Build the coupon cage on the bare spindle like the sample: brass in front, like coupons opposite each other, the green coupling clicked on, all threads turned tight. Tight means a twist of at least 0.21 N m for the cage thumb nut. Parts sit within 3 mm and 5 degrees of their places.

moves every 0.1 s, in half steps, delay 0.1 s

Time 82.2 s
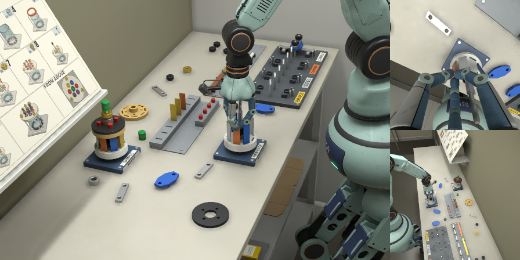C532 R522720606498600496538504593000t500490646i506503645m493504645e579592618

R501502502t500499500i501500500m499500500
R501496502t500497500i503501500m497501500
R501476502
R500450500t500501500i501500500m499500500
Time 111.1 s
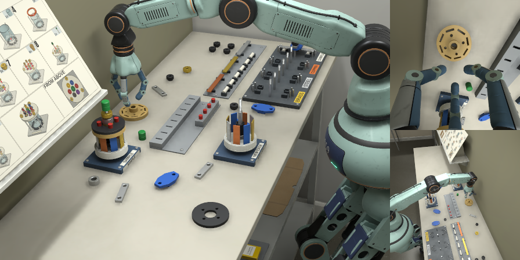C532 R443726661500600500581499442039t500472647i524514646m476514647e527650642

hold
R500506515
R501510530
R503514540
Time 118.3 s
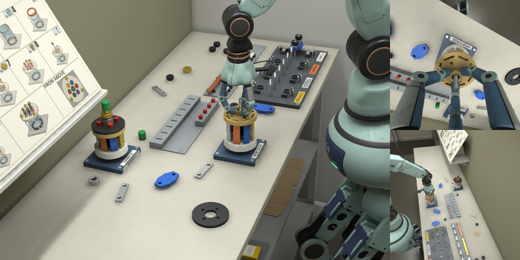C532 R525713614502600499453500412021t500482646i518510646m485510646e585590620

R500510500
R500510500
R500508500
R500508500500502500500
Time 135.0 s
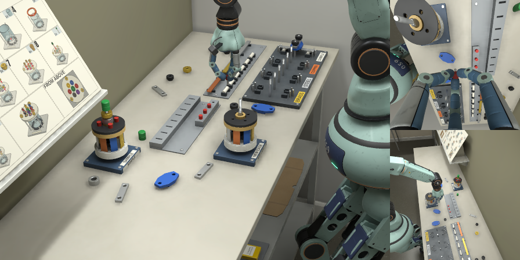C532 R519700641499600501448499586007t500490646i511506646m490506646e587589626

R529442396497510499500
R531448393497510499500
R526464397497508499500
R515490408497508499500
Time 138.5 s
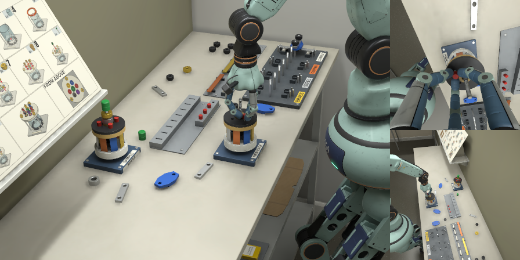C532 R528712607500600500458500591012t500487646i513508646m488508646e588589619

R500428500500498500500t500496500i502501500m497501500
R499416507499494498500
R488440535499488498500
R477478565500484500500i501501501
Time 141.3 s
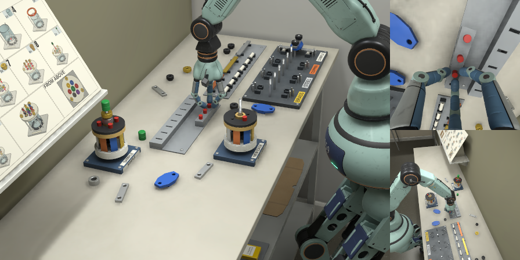C532 R504737668500600500419500559017t500483646i514508647m486508647e555609643

Rt500505500i495497500m504497500
Rt500505500i495497500m504497500
Rt500501500i499499499m501500500
Rt500503498i495497497m505497497
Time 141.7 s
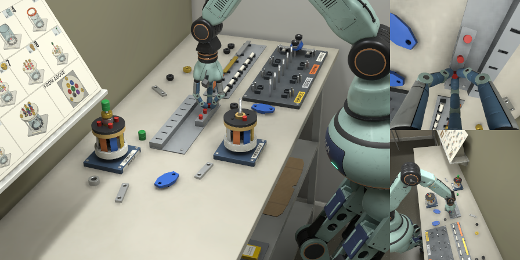C532 R504737668500600500419500559009t500488647i510506648m488507647e555609643

Rt500506496i491494494m509495494
Rt500509495i488493493m511493493
R500498500t500508496m510494494
R500476500
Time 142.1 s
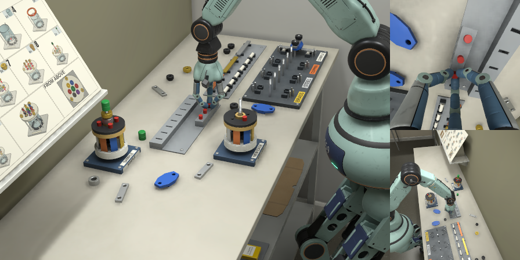C532 R504738668500600500419500559007t500488646i510505647m490506646e554609643

R499452498500498500500
R502428484
R506414465
R509412442500498500500
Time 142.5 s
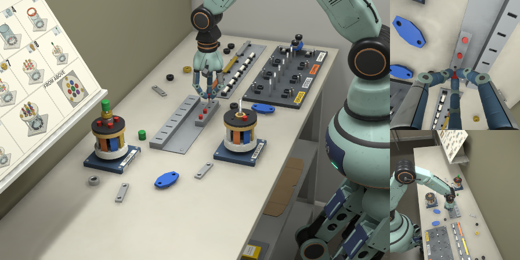C532 R505726666500600500419500559007t500488646i510505647m490506646e560604640

R513420424
R516428412
R517436407499498498500
R518442405
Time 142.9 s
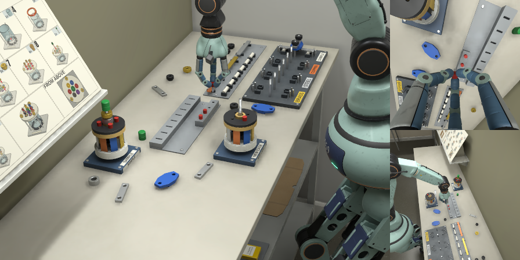C532 R508709649499600500418499558007t500488646i510505647m490506646e573595630

R519446402499498498500
R522450399
R525458400
R528468398498498501500
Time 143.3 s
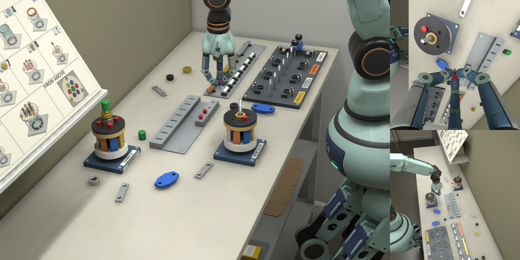C532 R512697627500600501418499557007t500488646i510505647m490506646e585590623

R531486406
R529522437497498499500
R520554470
R510564492
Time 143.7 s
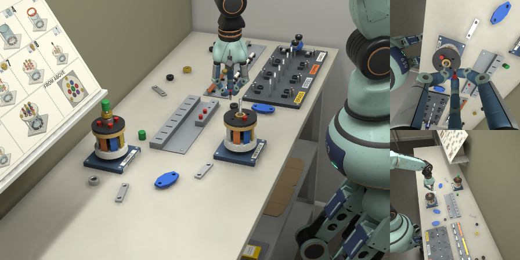C532 R519698611500600501417499555007t500488646i510505647m490506646e591588621

R504554499
R502530499
R500508500
hold
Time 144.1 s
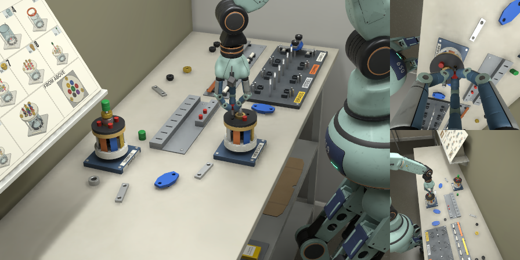C532 R519707610500600500417500555007t500488646i510505647m490506646e586590620

hold
hold
R499504498
R499508498
R497508499
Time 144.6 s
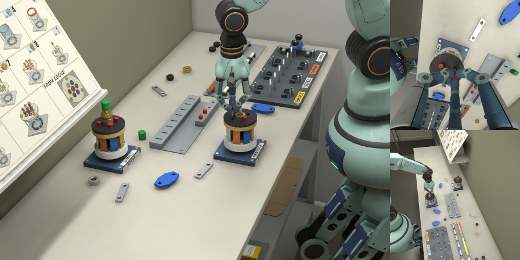C532 R519707610500600500417500555007t500488646i510505647m490506646e586590620

R498508501
R500508500
R500510500
R500510500
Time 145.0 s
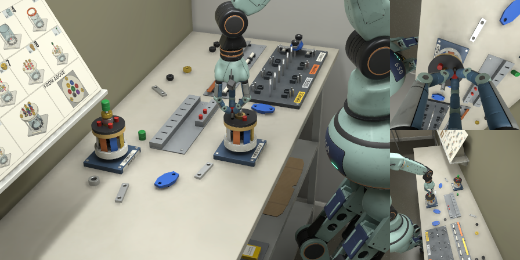C532 R519709610500600500417500555007t500488646i510505647m490506646e584590620

R500510500
R500510500
R500512500i489495494
R500512500
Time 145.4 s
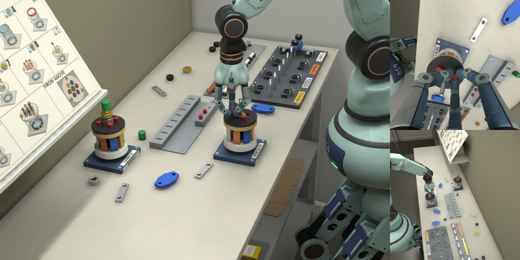C532 R519712610500600500417500555007t500488646i510505647m490506646e583591619

R500510500
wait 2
R500500500
hold
Rt500506497i491496495m507495496
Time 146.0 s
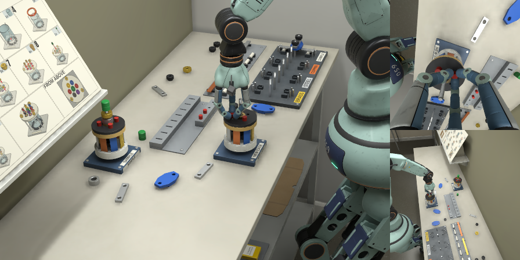C532 R519713610500600500417500555007t500488646i509506647m489506646e581591619

Rt500502499i497499499m502498499
R500498500t500499500i501500500m499501500
R500496500t500497500i503501500m498502500
R500492500t500496500i503502500m497502500
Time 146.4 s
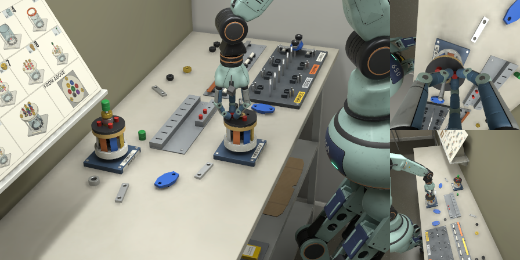C532 R519713610500600500417500555009t500487646i510506647m488506647e581591619

R500474500
R500452500t500497500i504503500m497501500
R500430500500496500500t500498500i504502500m498501500
R498420505500492500500t500498500
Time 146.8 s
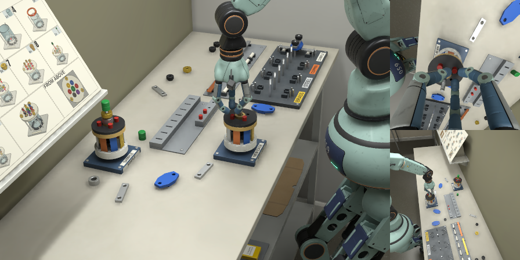C532 R519707610500600500417500555017t500483646i513508647m485508646e585590620

R485446527500482500500m499501500
R470484553500474500500
R456522574501466497500
R454546583502462499500
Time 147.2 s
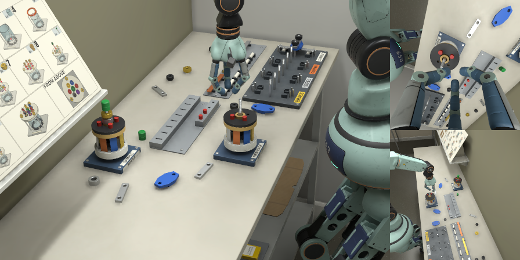C532 R516696616499600499410500544021t500481646i516510647m484509646e590588621

R454562585500460500500
R456566580501460502500
R458572577503460501500
R461576574503460501500
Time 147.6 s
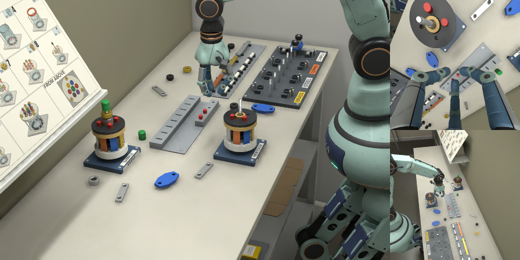C532 R506708634500600499401501516022t500481646i516510647m484509646e575594625

R467576567501462502500
R473574556501466502500
R483562539501480502500
R491550525
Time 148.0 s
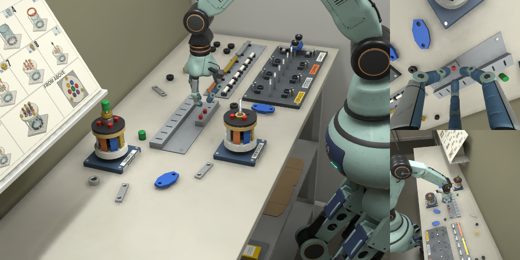C532 R499724648500600499401500489022t500481646i516510647m484509646e560603632

R496526510503498501500
hold
hold
hold
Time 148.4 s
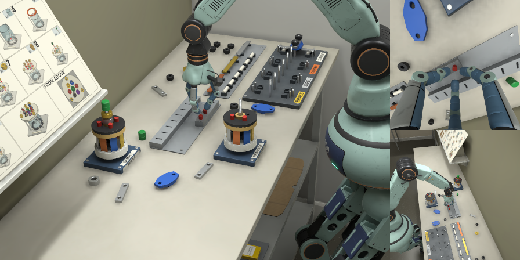C532 R497730652500600500401500485022t500481646i516510647m484509646e556606634

R500516500
R500530500
R500532500
R500526500t500504500i495497500m504498500
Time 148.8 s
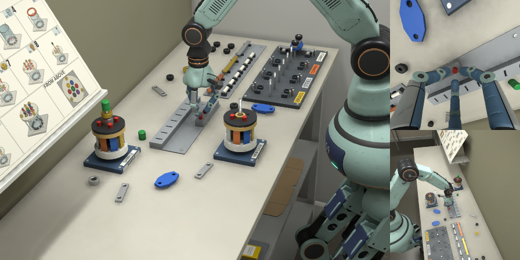C532 R497734652500600500401500485022t500481646i516510647m484509646e554608634

R500518500
Rt500504500i495497499m504498500
Rt500504500i495497499m504497500
Rt500504500i495497500m504497500
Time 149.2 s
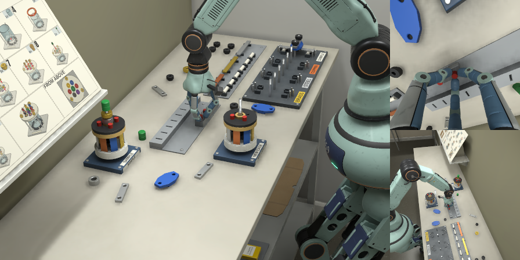C532 R497737652500600500401500485013t500485646i512507647m487508647e552610635

Rt500505500i498499500m504497500
Rt500502499i497498498m503498498
Rt500505497i493496495m507496495
Rt500508495i489493493m511494493
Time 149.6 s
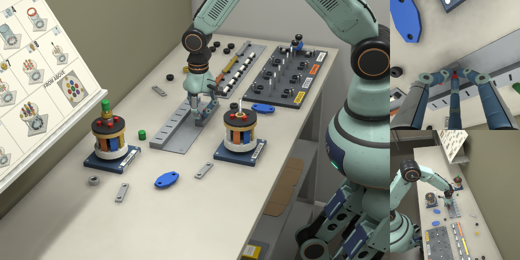C532 R497737652500600500401500485009t500487647i510506647m489506647e552610635

R500498500i490494494
R500478500500498500500
R504454499500494500500
R517430489500488500500
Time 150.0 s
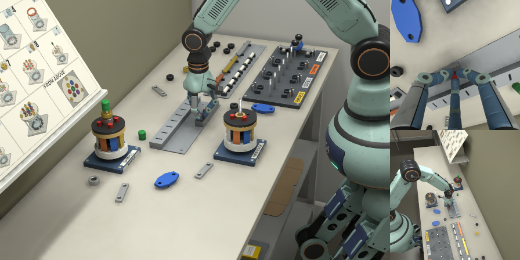C532 R497736652500600500401500484007t500488646i510505646m490506646e553609635

R532416477500482500500
R547414462500480500500
R561424452499478498500
R570432444499478498500
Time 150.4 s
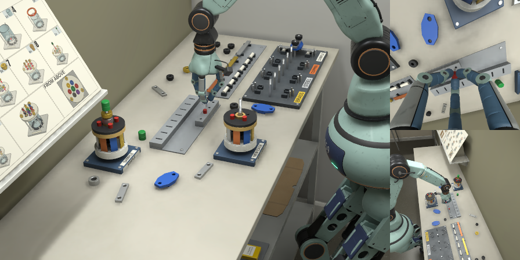C532 R504719647499600501404499473007t500488646i510505646m490506646e566598630

R572440439499480498500
R575444434499482498500
R574450432499486498500
R572458426499492498500
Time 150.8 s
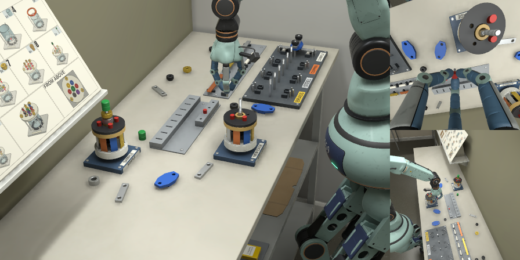C532 R519705634499600501409500458007t500488646i510505646m490506646e587589624

R565470425
R533494437
R499520455
R489540477
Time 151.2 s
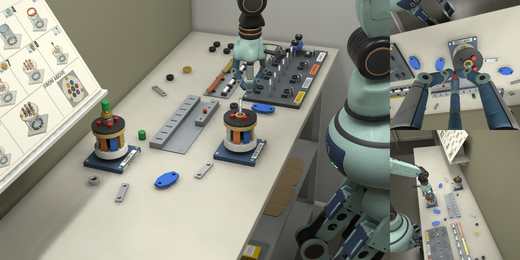C532 R532699619499600501411500455007t500488646i510505646m490506646e602586622

R494544491
R502528499
hold
R500500500
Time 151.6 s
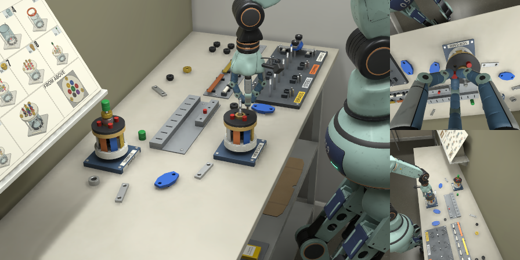C532 R530707616500600501411500455007t500488646i510505646m490506646e595587621

hold
hold
hold
R500502500
R500508500
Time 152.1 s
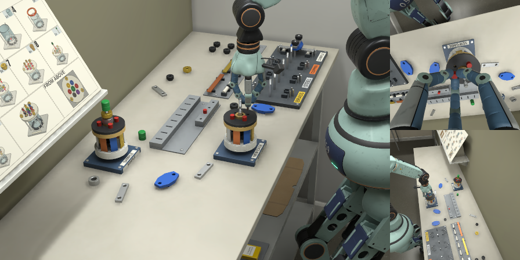C532 R530707616500600500411500455007t500488646i510505646m490506646e595587621

R500512500
R500512500
R500510500
R500510500
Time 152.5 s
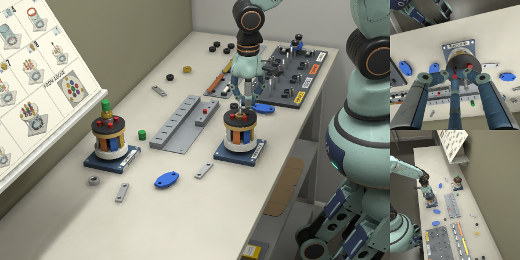C532 R530709616500600500411500455007t500488646i510505646m490506646e593587621

R500512500
R500512500
R500510500
R500510500
